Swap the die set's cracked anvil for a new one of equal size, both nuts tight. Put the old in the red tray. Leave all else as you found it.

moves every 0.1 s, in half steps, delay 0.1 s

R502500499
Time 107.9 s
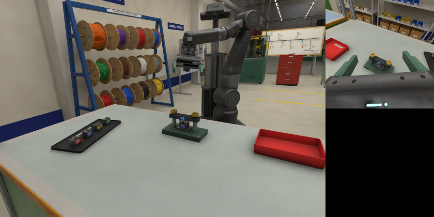C518 R531521449487537408402483507110e624464525

B497497500
B490489500
B481479500
B472469500
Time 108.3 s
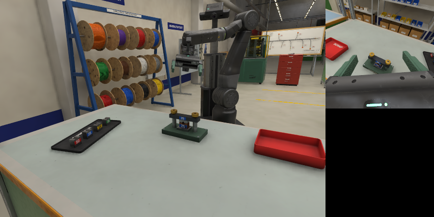C518 R528521452487537408402482507110e619464529

B465461500
B460456500
B459455500
B460456500
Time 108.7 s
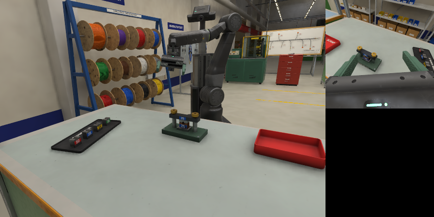C518 R508522468487537408402483507110e600464544

B463459500
B469465500
B476474500
B485484500
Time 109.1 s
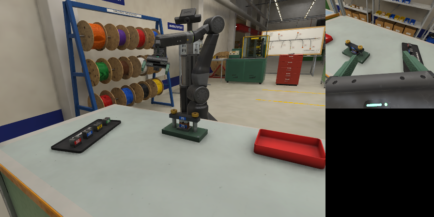C518 R491522481487537408402483507110e583464556

hold
hold
R504500495500500500460 B500500500
R504502495503498498460
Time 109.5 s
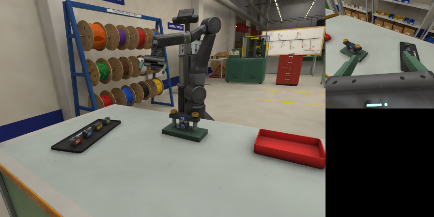C518 R490521481487537408402483507110e582464558

R504506492506496495460
R513510477513494490460
R520516467519490485460
R527522456528488481474
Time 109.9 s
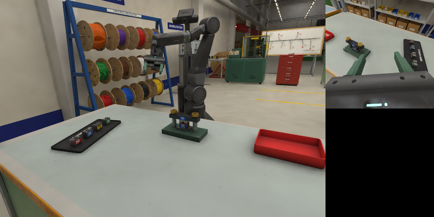C518 R492524478494546411401489501067e578464560

R531528448535486480500
R533530441538488483500
R535530440539490485500
R536530439541492491500
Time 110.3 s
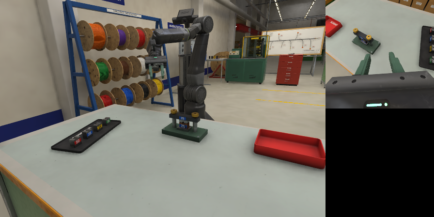C518 R499530466509568427400504491044e567462560

R535530437540492497500
R534532433540496502500
R533532431539498508500
R535532427537500515500
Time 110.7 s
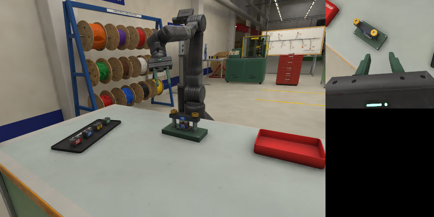C518 R506537452510587452401505489044e557461550

R534532426532500521500
R530528431524502524500
R523522442516502523500
R517516459508500517500
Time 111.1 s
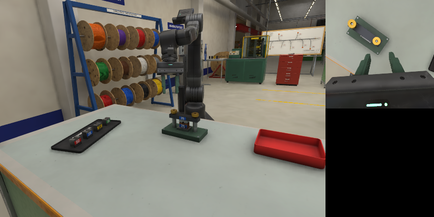C518 R513543437494595469401491490044e553462536

R510510474503500510500
R504502489499500506500
hold
hold
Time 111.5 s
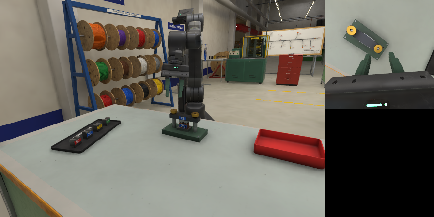C518 R514544433490595470402486489044e553462533

hold
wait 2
R500500503
hold
R500498503
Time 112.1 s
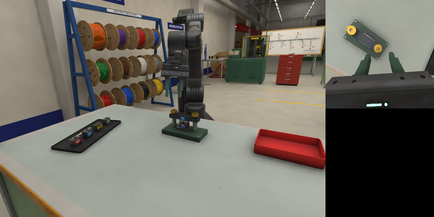C518 R514544433490595470402486489044e553462533

hold
hold
hold
R502516496512502496500
R503532490524504492500
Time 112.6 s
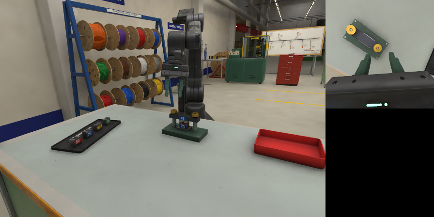C518 R514545433491596473401487489044e553463531

R501542484533504487500
R502544486535506486500
R500544487529508488500
R501540492518508494500
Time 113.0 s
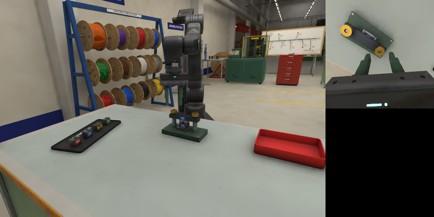C518 R514555430499600496400498492044e549468513

R502534496
R503526500502502499460
R502512503500502500460
R501502502500502500460
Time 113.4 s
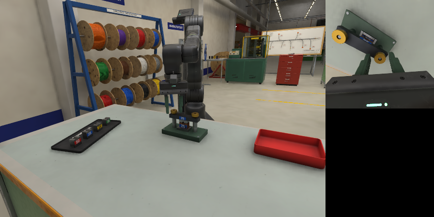C518 R514561429500600500400500495034e548469509

R501498502500500500466
hold
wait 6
R501498502500450500500
R501498502500402500500
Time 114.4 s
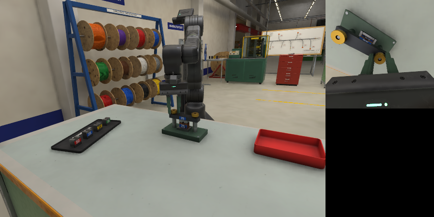C518 R514561429500600500400500491027e548469509

R501498502500382500500
R501498502500380500500
R501498502500380500500
R501498502500380500500
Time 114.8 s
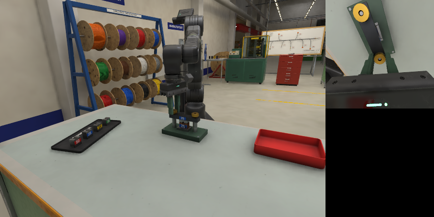C518 R514561429499600500443500418027e548469509

R501498502502380499500
R501498502502380499500
R500498500502380499500
R500498500500380500500
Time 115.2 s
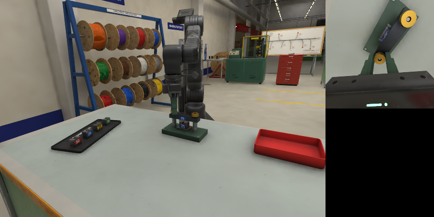C518 R514561429500600500528500404027e548469509

R500498500500380500500
R500498500500380500500
R500498500500380500500
R502498499500380500500
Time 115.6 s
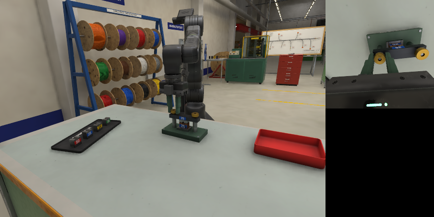C518 R514561429500600500592500461027e548469509

R502498499500380500500
R502498499500380500500
R502498499500380500500
R502498499500380500500
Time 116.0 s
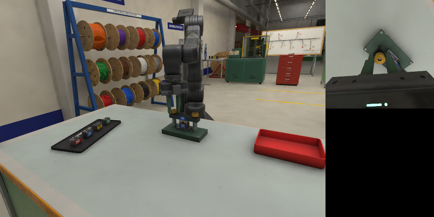C518 R514561429500600500588500547027e548469509

R502498499500380500500
R503498500500380500500
R503498500500380500500
R503498500502380499500
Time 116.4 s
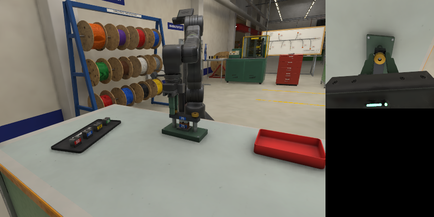C518 R514561429500600500518500598027e548469509

R503498500502380499500
R503498500500380500500
R503498500500380500500
R503498500500388500500
